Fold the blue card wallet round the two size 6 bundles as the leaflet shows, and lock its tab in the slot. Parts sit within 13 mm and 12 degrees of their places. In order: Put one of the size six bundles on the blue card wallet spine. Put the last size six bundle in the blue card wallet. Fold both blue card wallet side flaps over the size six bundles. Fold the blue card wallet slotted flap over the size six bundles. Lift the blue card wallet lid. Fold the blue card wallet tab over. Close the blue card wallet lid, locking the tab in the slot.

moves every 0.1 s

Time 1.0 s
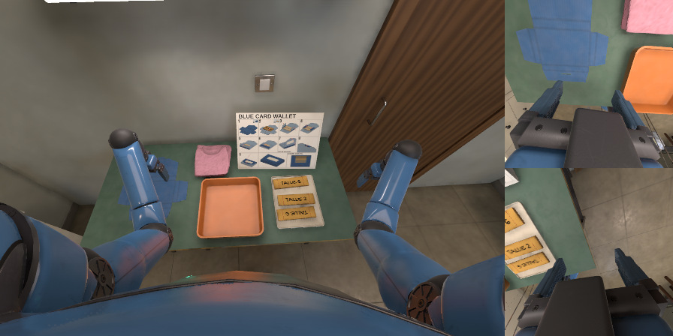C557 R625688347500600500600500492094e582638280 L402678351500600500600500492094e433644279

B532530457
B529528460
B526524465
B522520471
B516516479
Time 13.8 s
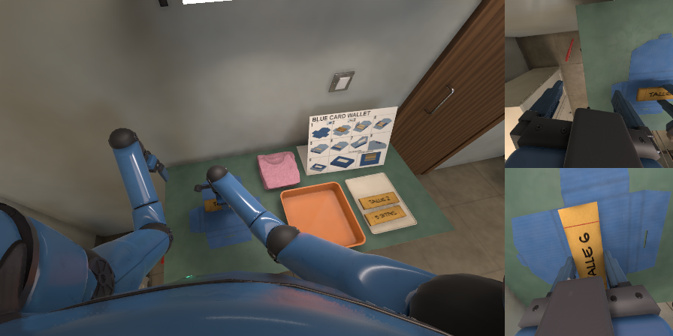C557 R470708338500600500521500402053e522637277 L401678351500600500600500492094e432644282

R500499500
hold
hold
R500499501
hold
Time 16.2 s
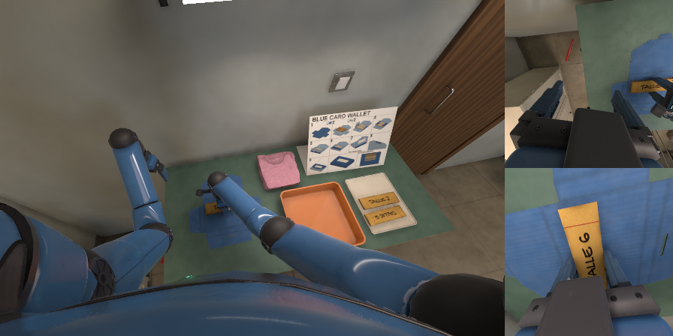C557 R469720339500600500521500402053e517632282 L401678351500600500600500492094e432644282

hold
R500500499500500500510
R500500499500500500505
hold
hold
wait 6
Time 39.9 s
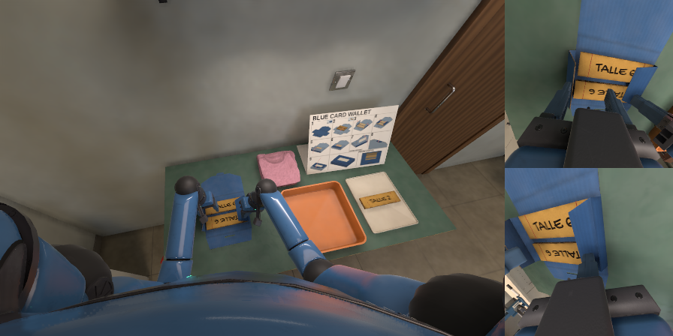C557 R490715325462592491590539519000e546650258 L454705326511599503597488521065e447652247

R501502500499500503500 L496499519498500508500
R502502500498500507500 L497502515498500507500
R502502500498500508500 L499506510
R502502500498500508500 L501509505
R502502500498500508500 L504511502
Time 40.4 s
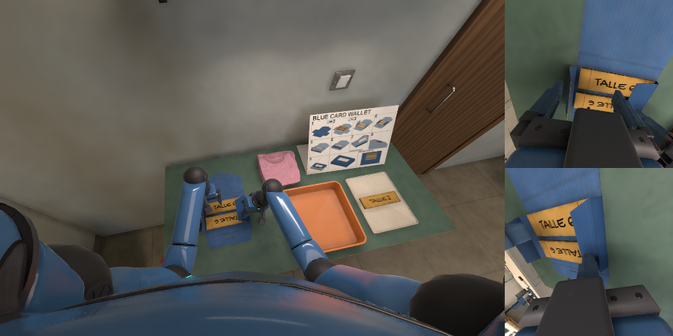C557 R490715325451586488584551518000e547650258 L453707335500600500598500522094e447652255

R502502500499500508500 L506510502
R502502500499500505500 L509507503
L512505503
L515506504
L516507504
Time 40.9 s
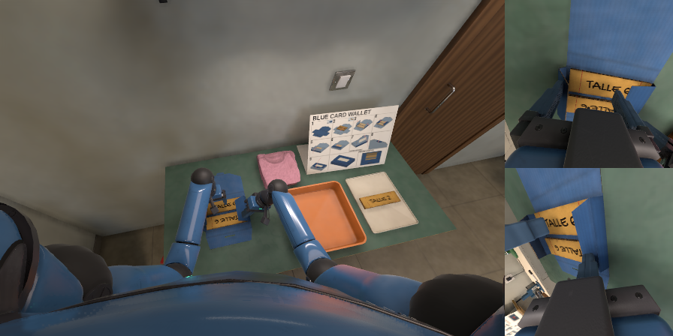C557 R491715325443581487580558517000e548650259 L458711336500600500598500521094e448651257

L516508503
L516509503
L516510504
L515509504
L512507503
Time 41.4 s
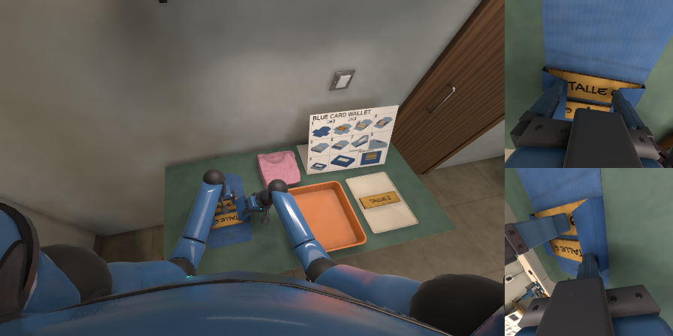C557 R491715325443581487580558517000e548650259 L467716338500600500598500521094e450651260

L508505502
L504505501
R501501500 L501506501
R502496500501501497500 L500505500
R503489500501500495500
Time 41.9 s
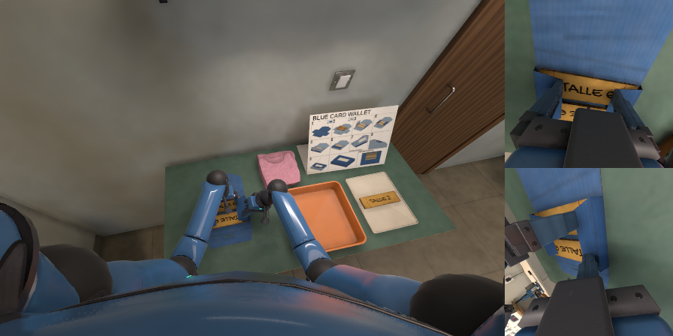C557 R491714325445582488581557517000e548650259 L469717339500600500598500522094e450651262

R504486502502500492500
R503487503502500491500
R502492502501500494500
hold
hold
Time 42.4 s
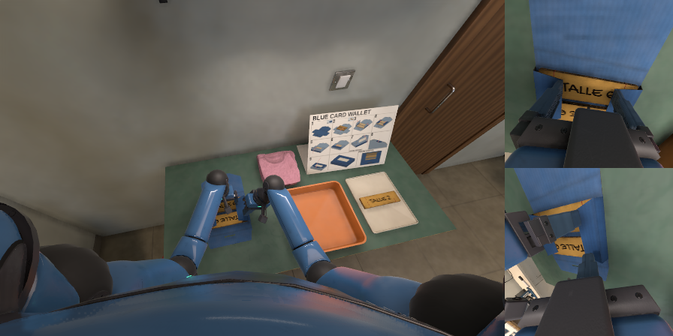C557 R492709326454588490586547519000e548650258 L469717339500600500598500522094e450651262

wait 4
R500501502
hold
hold
hold
R501500497502496499540
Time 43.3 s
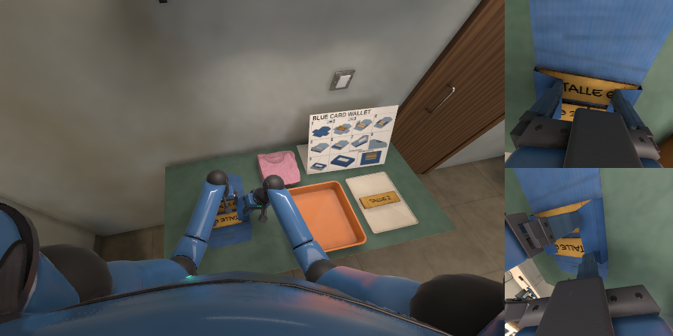C557 R492709326454588490586547519000e547650258 L469717339500600500598500522094e450651261

R503501492504492498540
R506501488505488497540
R508501485506486496540
R508502484507484496540
R507502484507483496540
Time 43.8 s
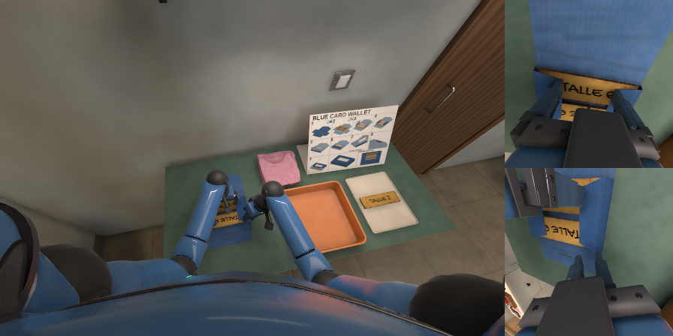C557 R496710318463592490581538546032e549651252 L469717339500600500598500522094e450651262

R507501485507484497540
R507501485507484497540
R506502484507483496540
R506502484507483496500
R504502484506483496500
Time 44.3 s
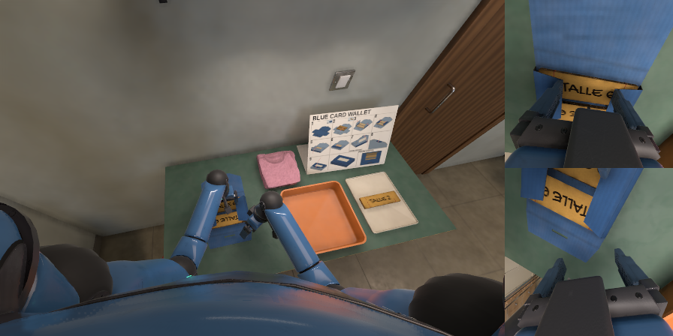C557 R499710309472596492563524573093e552652244 L469717339500600500598500522094e450651262

R503503483505483496500
R501503483504483495500
R500503483504483495500
R499504482503483496500
R498504482503483496500
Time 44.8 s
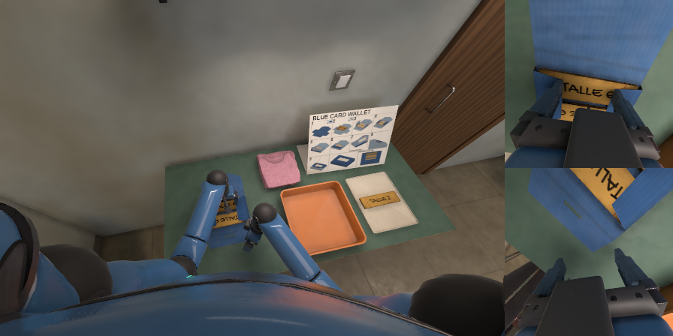C557 R499712299483598493538513592093e555652239 L469717339500600500598500522094e450651262

R497503483503483495500
R498504483503483495500
R498504482502483495500
R498503482502483495500
R497503484503483495500
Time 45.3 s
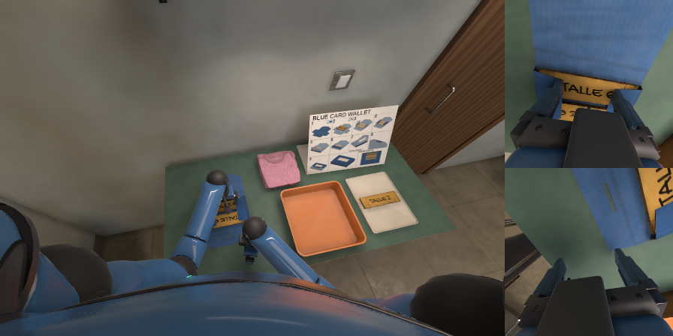C557 R498714289495600495507506600093e558652237 L469717339500600500598500522094e450651262

R497503484503483496500
R498503486502486497500
R499504491501490497500
R499511497500495498500
R499517502
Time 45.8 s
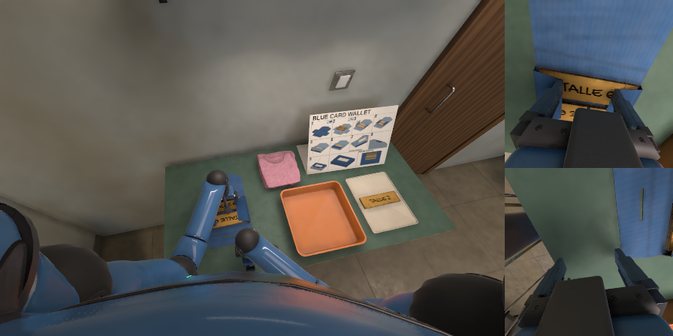C557 R497718284501600497487503599093e559652236 L469717339500600500598500522094e450651262

R499515503
R499509503
R499504504
R499501506
R499500506500500501500
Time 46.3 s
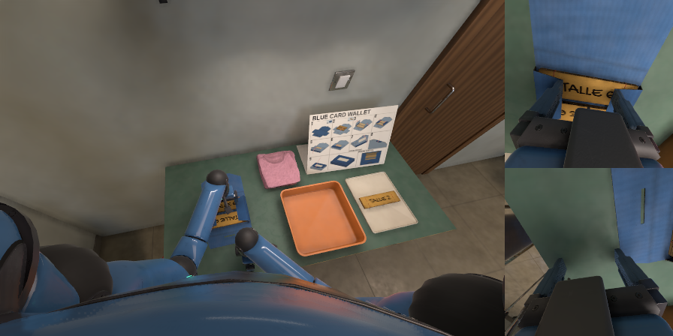C557 R496721286501600498488503599092e557652238 L469717339500600500598500522094e450651262

R500497503499500503500
R499495503498500508500
R499493503497500513500
R499492504498500515500
R500491505500498514500
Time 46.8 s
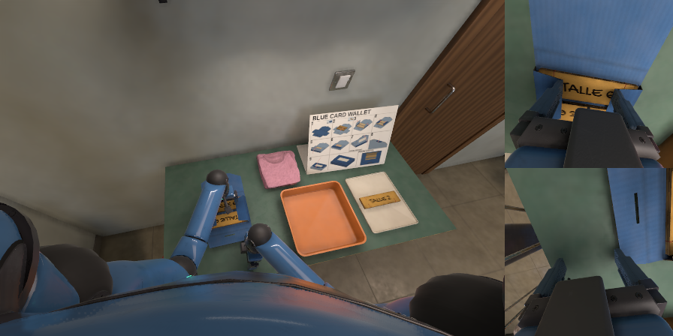C557 R497718286482598493486504599093e561651233 L469717339500600500598500522094e450651262

R502491507503493509500
R503490509507489504500
R501488512510492503500
R498486515511497502500
R496488517511500501500
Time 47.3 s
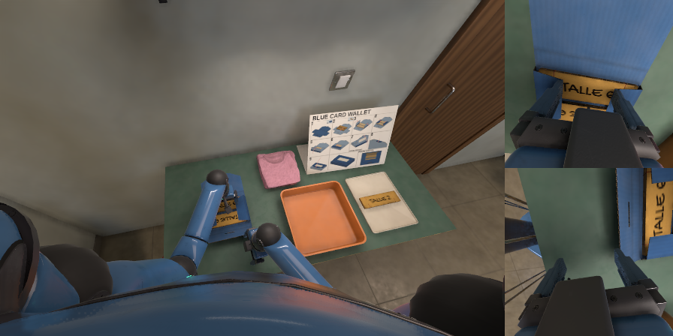C557 R497712291475597504474489596092e564651228 L469717339500600501597500522094e450651262

R495491519510502499500
R495495520506504497500
R494499521502505497500
R495503521500503498500 L499505498499501500500
R497506521
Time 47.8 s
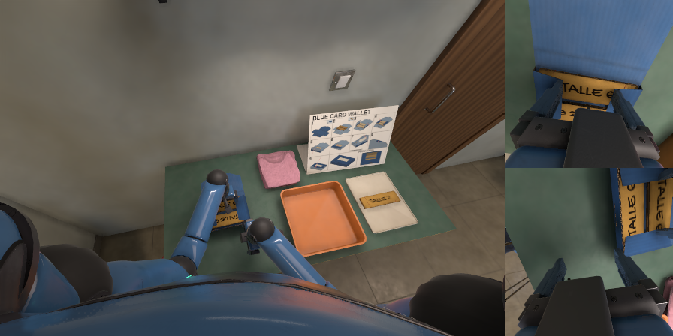C557 R495711300480597513479483596093e561651232 L469717339500600501597500522094e450651261

R499506518498500499500
R499505517496500499500
R499507514495500499500
R499508511493501498500
R499506508492501498500
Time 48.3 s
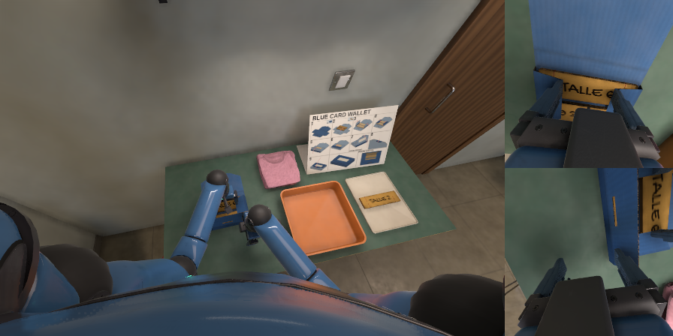C557 R494713308481598506479490597093e554652240 L469717339500600501598500522094e450651262

R500508506493500498500
R501507503495500498500
hold
hold
hold
hold
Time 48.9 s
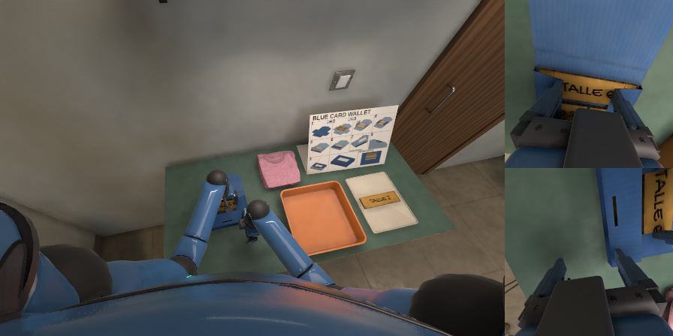C557 R494714309482598502478495598093e552652244 L469717339500600501598500522094e450651262

R502503497 L499493499499501500460
R502503495 L499483500499503501460
R503503493 L500481508500509501460
R503503493 L500486514501515502460
R502504494 L499493516501517503460
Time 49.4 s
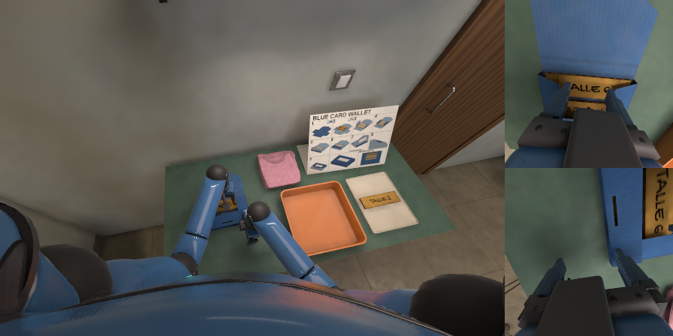C557 R495713307482598502479494598094e553652242 L469711342499600501600501510060e451650263

L500498517501517503460
L500500518502518502460
L500500518502518502460
L499500518501517502460
L500500518501517503500
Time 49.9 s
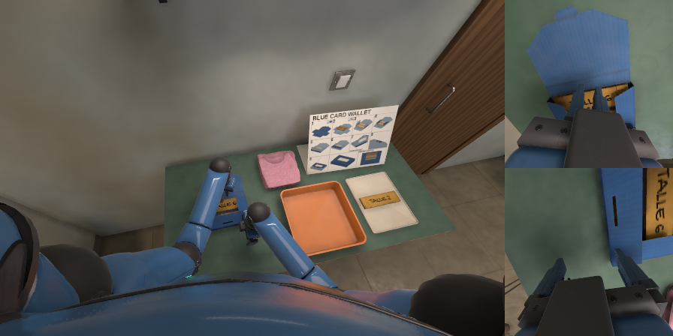C557 R495713307482598503479494598094e553652242 L469710351495600505597506476013e453649271

L500500517502518503500
L500499518502518502500
L499500518501517502500
L500500518501517503500
R501506499496500500500 L500500517502518503500
